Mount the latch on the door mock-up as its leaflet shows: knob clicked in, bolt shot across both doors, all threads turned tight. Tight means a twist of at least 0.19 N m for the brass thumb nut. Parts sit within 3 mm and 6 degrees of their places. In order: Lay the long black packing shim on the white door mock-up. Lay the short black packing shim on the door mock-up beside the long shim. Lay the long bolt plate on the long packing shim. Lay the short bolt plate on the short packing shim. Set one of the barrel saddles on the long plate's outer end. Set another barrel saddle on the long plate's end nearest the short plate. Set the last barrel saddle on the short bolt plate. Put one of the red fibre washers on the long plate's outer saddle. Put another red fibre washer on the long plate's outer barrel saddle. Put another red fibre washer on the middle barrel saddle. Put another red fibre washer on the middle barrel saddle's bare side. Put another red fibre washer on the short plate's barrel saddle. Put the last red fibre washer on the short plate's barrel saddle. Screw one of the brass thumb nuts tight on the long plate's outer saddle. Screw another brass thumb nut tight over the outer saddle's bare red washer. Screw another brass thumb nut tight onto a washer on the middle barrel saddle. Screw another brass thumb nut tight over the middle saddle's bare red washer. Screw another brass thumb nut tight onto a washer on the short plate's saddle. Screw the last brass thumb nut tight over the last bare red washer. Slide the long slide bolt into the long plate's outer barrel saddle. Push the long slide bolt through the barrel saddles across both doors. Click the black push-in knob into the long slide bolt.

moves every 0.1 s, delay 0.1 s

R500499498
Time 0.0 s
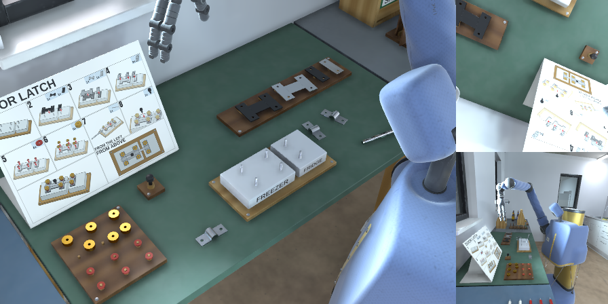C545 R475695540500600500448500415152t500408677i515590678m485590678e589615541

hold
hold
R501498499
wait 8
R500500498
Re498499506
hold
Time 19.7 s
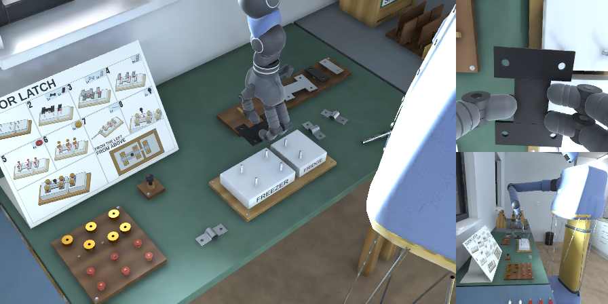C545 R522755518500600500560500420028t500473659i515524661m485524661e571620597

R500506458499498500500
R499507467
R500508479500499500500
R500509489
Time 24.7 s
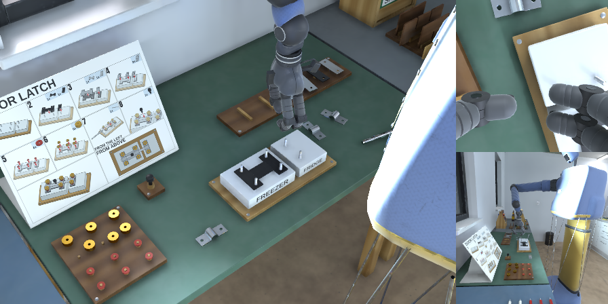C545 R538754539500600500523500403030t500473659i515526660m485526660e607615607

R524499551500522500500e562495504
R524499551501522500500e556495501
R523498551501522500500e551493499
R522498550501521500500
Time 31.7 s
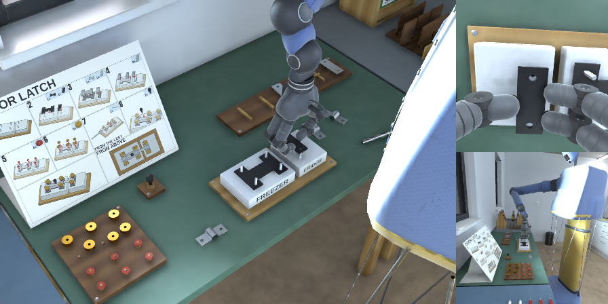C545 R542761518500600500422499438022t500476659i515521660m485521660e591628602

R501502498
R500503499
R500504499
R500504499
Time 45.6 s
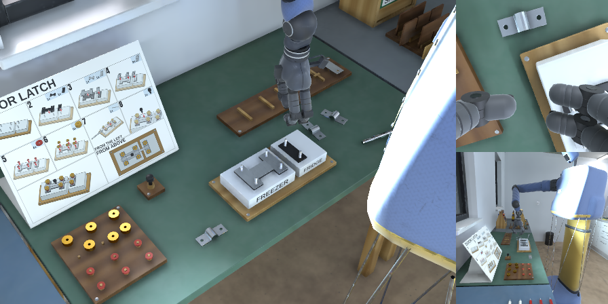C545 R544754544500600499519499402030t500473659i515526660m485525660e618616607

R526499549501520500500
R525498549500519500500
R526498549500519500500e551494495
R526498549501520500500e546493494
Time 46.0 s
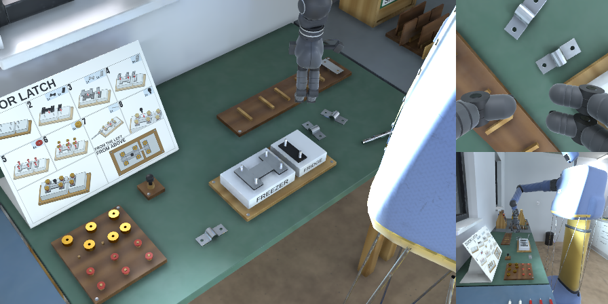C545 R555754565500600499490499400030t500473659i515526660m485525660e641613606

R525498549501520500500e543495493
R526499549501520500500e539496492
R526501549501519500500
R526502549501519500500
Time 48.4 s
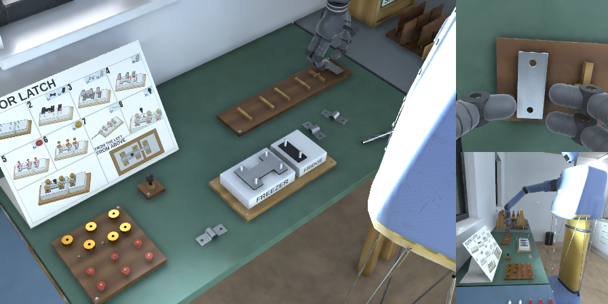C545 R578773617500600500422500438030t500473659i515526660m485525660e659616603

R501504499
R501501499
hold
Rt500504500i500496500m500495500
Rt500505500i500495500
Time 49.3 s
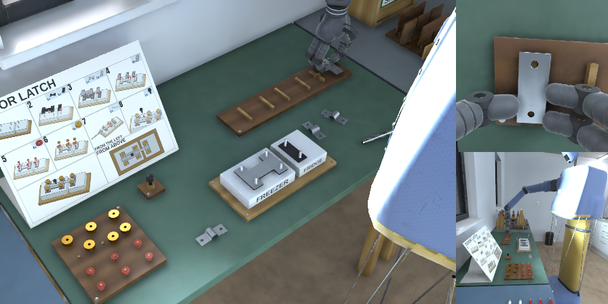C545 R578774617500600500422500438022t500476659i515521661m485521661e659616603

Rt500505496i500496497m500495497
Rt500507496i500495497m500494497
hold
R500498498t500508497i500494498
hold
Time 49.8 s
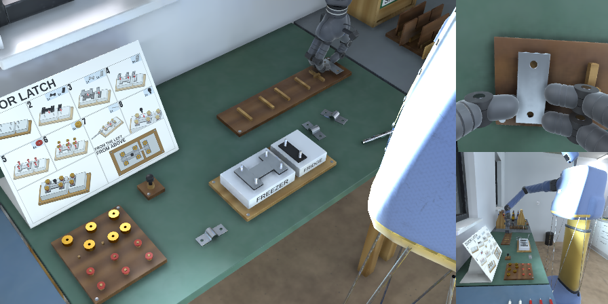C545 R578775617500600500422500438022t500476659i515521660m485521660e659616603

hold
Rm500493497
R500497499
R500490499
R500481498
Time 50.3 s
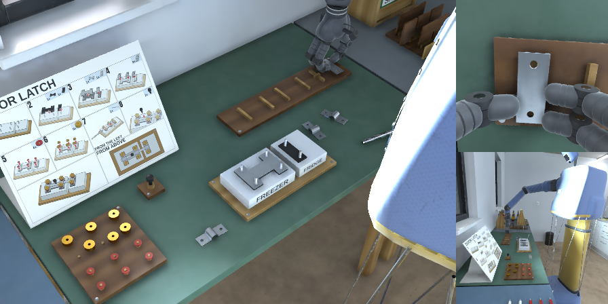C545 R578774617500600500422500438022t500476659i515521660m485521660e659616603

R498470491
R495464483
R489466469
R484472458e496493502
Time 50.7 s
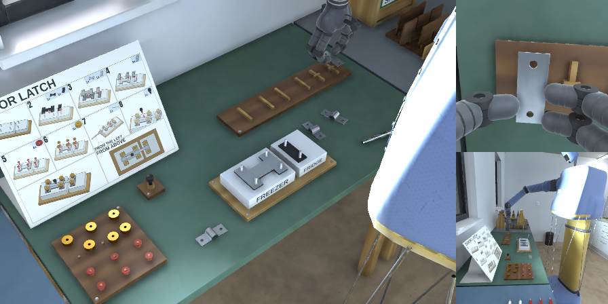C545 R576762612500600501422500438022t500476659i515521660m485521660e665613601

R480481450
R479488448
R480494447
R480497447
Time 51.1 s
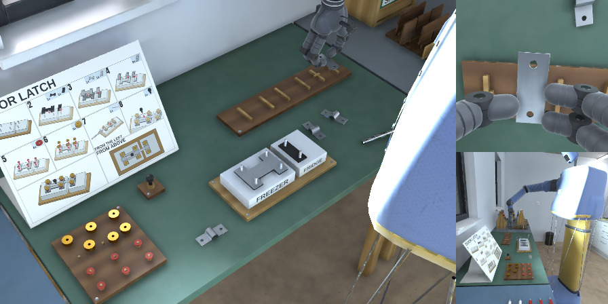C545 R568755592500600501422501438022t500476659i515521660m485521660e658612603

R481498445
R480498446e465505506
R480498446499499500500e462504506
R479499446e460505506
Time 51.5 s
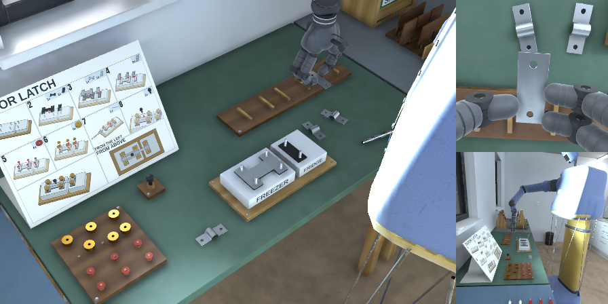C545 R560755570500600501422501438022t500476659i515521660m485521660e643614606

R480499446
R480499447
R480499446
R480500446e447511498
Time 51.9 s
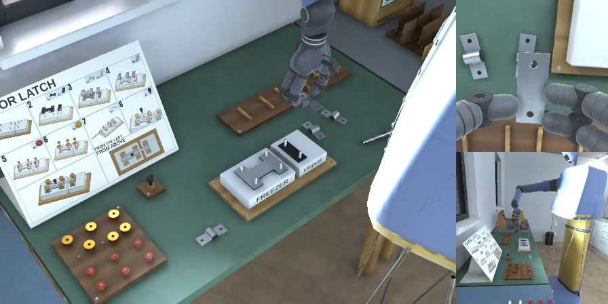C545 R551755548500600501422500437022t500476659i515521660m485521660e622619607

R481502448e446510496
R483503453
R486505460
R489507469
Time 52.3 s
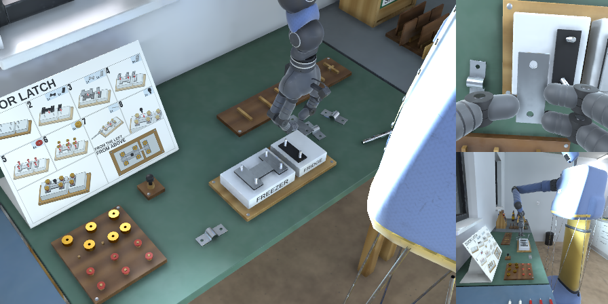C545 R543757527500600501422500437022t500476659i515521660m485521660e598625604

R493508480
R498509489
R500505496
R500501498
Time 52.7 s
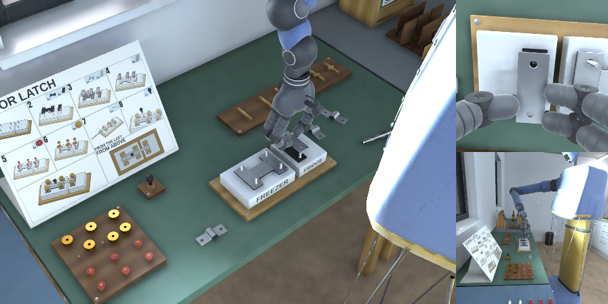C545 R540761520500600500422500437022t500476659i515521660m485521660e592629602

hold
hold
hold
Rt500508495m500494498
R500500498
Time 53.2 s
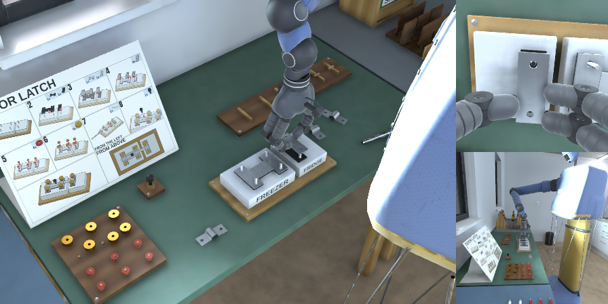C545 R540761520500600500422500437022t500476659i515521660m485521660e592629602

R500501498
R500502498
R501503499
R501504499e503500501
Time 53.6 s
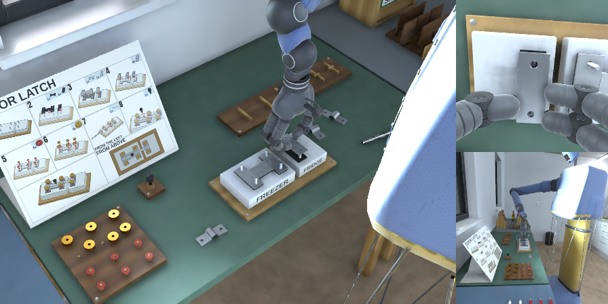C545 R540762520500600500422500437022t500476659i515521661m485521661e592630602

R501504498
R500504498
R500505498
R500505498
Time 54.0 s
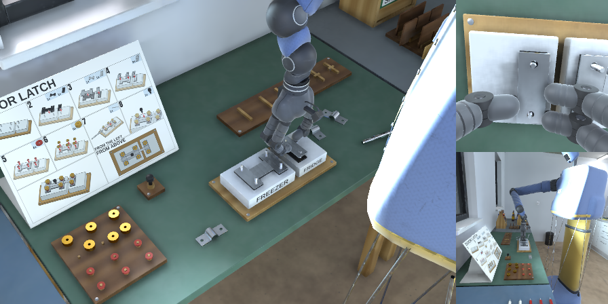C545 R540764520500600500422500437022t500476659i515521660m485521661e591631602

R500504498
R500504499
hold
hold
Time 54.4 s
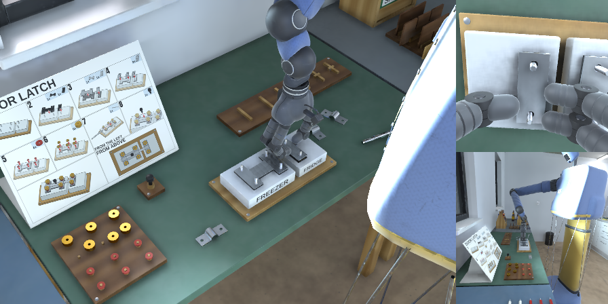C545 R540767520500600500422500437022t500476659i515521661m485521661e592632601

hold
Rt500504498i500497499m500497499
Rt500499500i500499500m500499500
Rt500498500i500502500m500502500
Rt500497500i500503500m500503500
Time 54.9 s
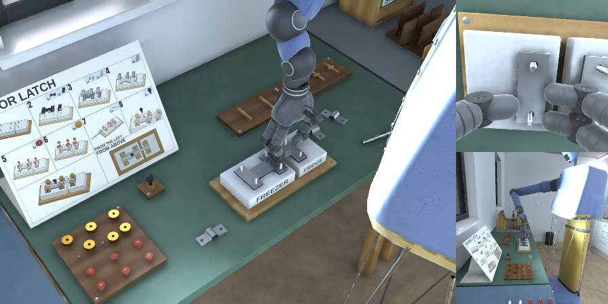C545 R540767520500600500422500437023t500476659i515521661m485521661e592632602

Ri500504500m500505500
Rm500503500
Rm500501499
Rm500501499
hold
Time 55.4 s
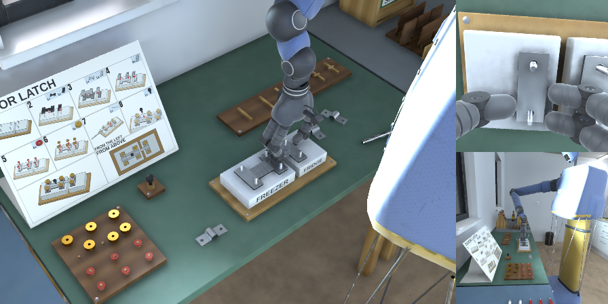C545 R540767520500600500422500437029t500473659i515525661m485524660e592632602

Rm500501500
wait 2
R501490498
R501482499t500504500i500497499m500498500
R504474504500498500500t500503500m500499500
R509473510500495500500t500505498i500496498m500496499e520479507
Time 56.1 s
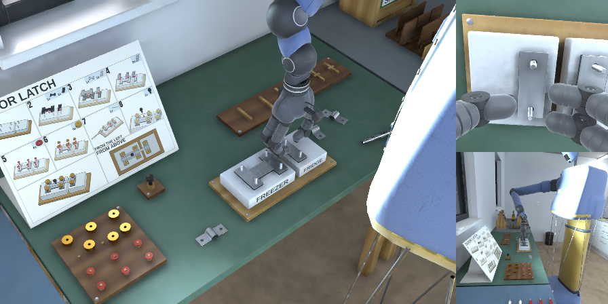C545 R540762520500600500422500437026t500475659i515524660m485524660e594628603

R515479519500486500500t500500499i500499500m500499500
R520488526500477500500t500502499i500498499m500497499
R522494530500469500500t500499500i500500501m500499500
R521497529501465500500t500502499i500497499m500497499e544488505
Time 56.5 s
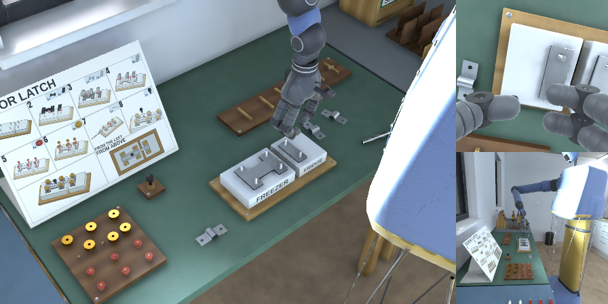C545 R547755529499600500440499420022t500477657i515521659m485522659e610621606

R519501528501463499500t500500501i500500501m500500501
R518505526501463499500
R518511524500463500500
R517517521500462500500i500501500e529501499
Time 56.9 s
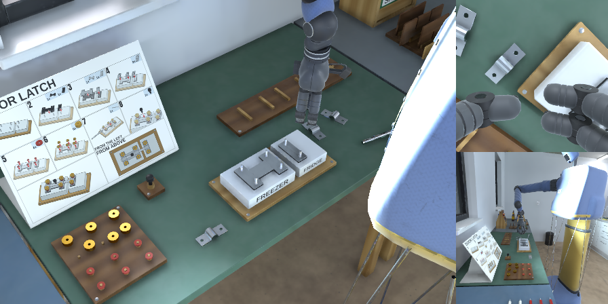C545 R555756541500600500490500401021t500477658i515521660m485521660e625619607

R514523518501462500500e520503500
R509526512501464501500e510507498
R505526506501469501500e502507499
R503520502500478500500e500508499
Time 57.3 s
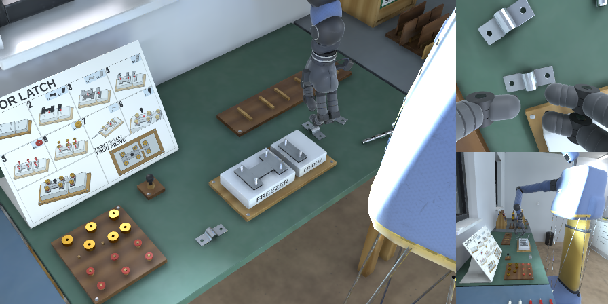C545 R560767549500600500542500409021t500477658i515521660m485521660e629621607

R501512499500487500500e500507499
R500504499
hold
hold
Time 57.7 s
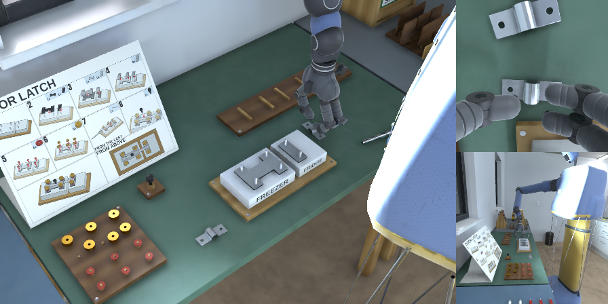C545 R560772549500600500556500417021t500477658i515522660m485521660e628623607

hold
R501502498
R501505498
R501508498
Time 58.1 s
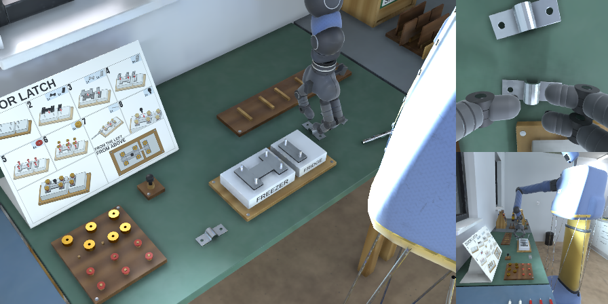C545 R561773549500600500556500417021t500477658i515522660m485521660e628623607

R500508498
R500508499
R500507499e504509498
R501504499e509510498
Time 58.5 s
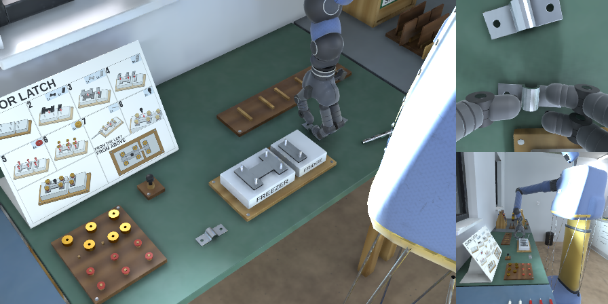C545 R561776549500600500556500417021t500477658i515522660m485521660e627626606

R501502499e508508498
Re506504499
hold
hold
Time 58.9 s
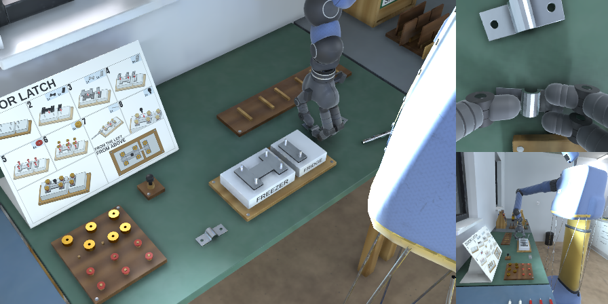C545 R561778549500600500556500417021t500477658i515522660m485521660e629628606

Rt500504500i500496500m500496500
Rt500505500i500495500m500495500
Rm500495500
Rt500504500i500495500m500495500
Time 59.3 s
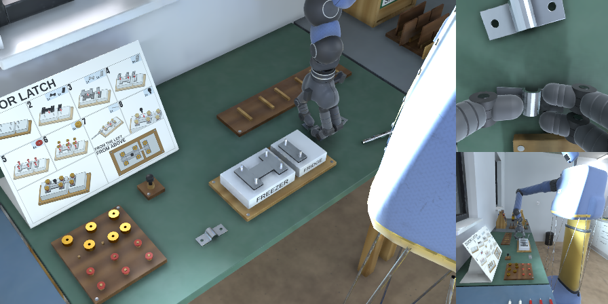C545 R561778549500600500556500417013t500481658i515518660m485517660e629628606

Rt500503500i500495500m500495500
Rt500498500i500495500m500499500
Rt500500499i500499499m500498499
Rt500503497i500497497m500497497
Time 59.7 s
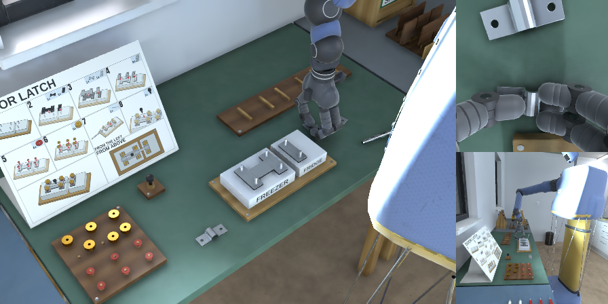C545 R561778549500600500556500417011t500481659i515514661m485515661e629628606

Rt500507496i500497497m500495497
Rt500507496
Rt500508496i500495498m500494497
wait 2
R500491498
R500482498
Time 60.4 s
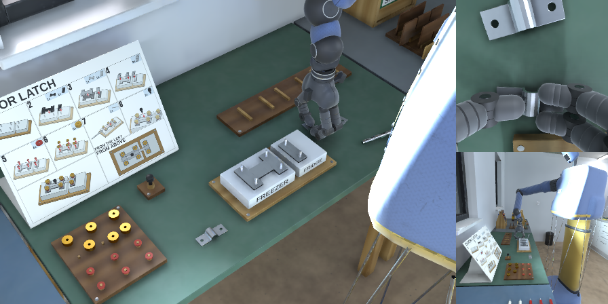C545 R561778549500600500556500417011t500482658i515515660m485515660e629628606

R499470498
R497462495
R489460484
R479463474501499500500e472488503
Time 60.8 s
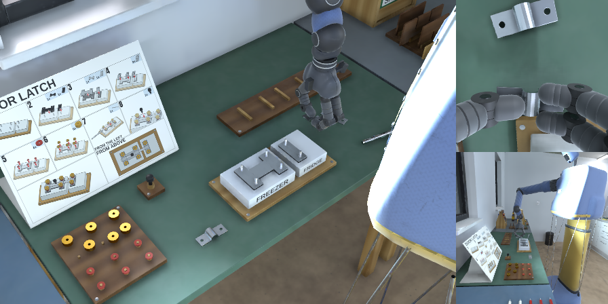C545 R560765547499600500556500417011t500482658i515515660m485515660e631623607

R471472466501498499500
R466480461500498499500
R465489458
R466493457500498500500e438506492
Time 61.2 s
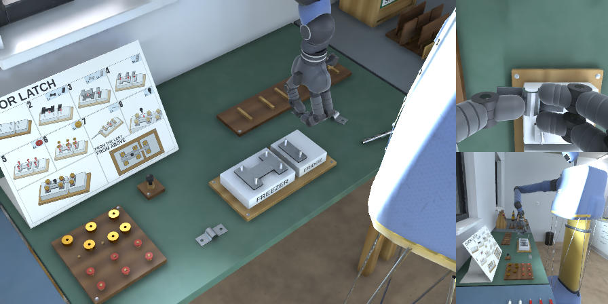C545 R547754533500600500558500418011t500482658i515515660m485515660e608622606

R466496457e435505488
R465497457500498500500
R465499457
R466501458500498500500
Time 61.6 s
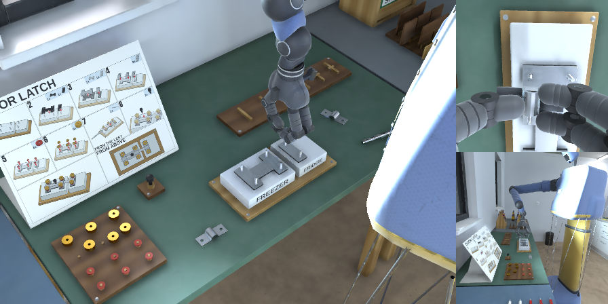C545 R532753516500600500560500420011t500482658i515515660m485515660e579625599

R468502461e448508478
R470503463500498500500
R475505470
R482507476499499500500
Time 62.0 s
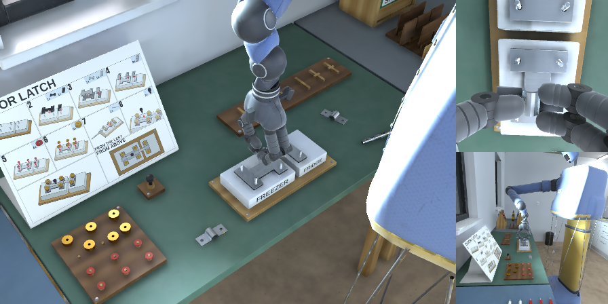C545 R519755500500600500562500421011t500482658i515515660m485515660e557629589

R489508485499499501500
R495508492
R499505497
hold
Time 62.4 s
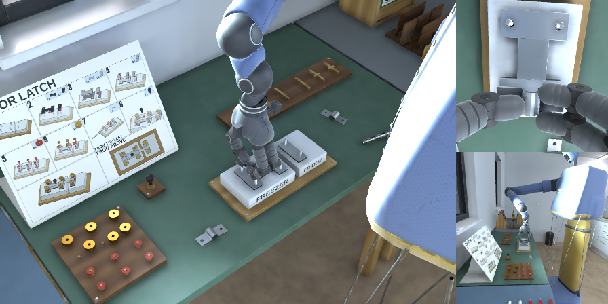C545 R514759495500600500563500422011t500482658i515515660m485515660e554633586

R500499499
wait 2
R500499499
R500500499
R500502499
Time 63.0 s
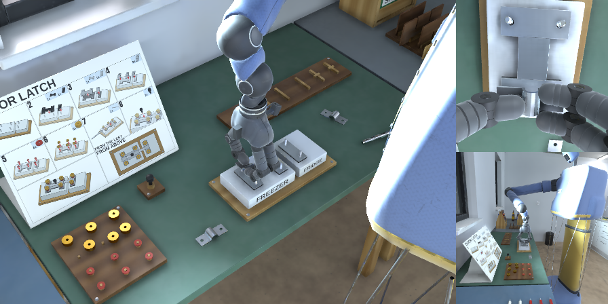C545 R514759495500600500563500422011t500482658i515515660m485515660e554633586

R500502499
R500502498
R500502498
R501503499
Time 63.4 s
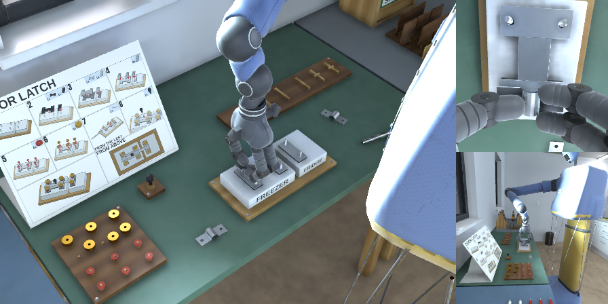C545 R514761495500600500563500422011t500482658i515515660m485515660e554634586

R501503499
hold
hold
hold
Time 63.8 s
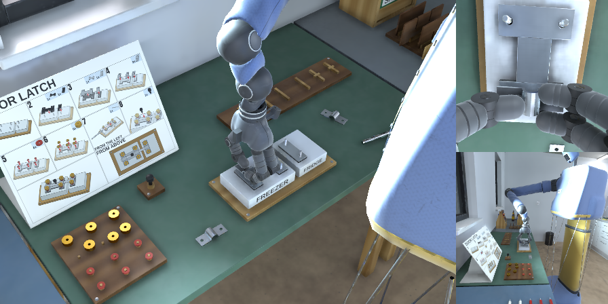C545 R514762495500600500563500422011t500482658i515515660m485515660e554635586

Rt500504499i500497499m500497499
Rt500499500i500499500m500499500
Rt500498500i500502500m500502500
Rt500497500i500503500m500503500
Ri500505500m500505500
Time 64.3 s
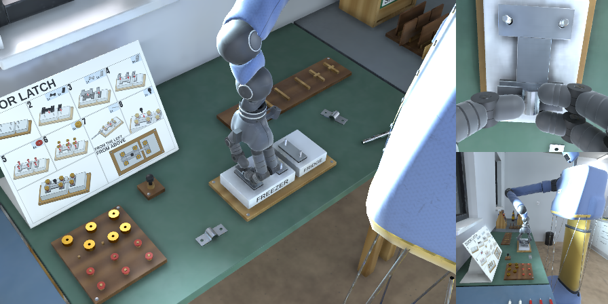C545 R514762495500600500563500422012t500481659i515515660m485515660e554635586

Rt500499500
Ri500502500
hold
hold
